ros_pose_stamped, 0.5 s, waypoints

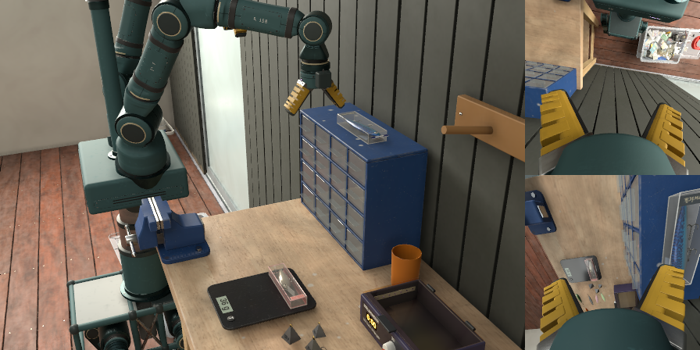R 443 -540 379, 0 0 -100, 100 1 0, 87. L 387 -72 490, 0 0 -100, 0 100 0, 87. Camera -93 -1749 823, 28 86 -42, 94 -33 -4
right_pose: {position: {x: 0.4431, y: -0.5401, z: 0.3786}, orientation: {x: -0.704, y: -0.710, z: 0.001, w: 0.002}}
right_gripper: {position: 0.0872}
left_pose: {position: {x: 0.3867, y: -0.0722, z: 0.4904}, orientation: {x: 0.000, y: 1.000, z: 0.000, w: 0.000}}
left_gripper: {position: 0.0870}

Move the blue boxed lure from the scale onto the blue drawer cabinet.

finished: true
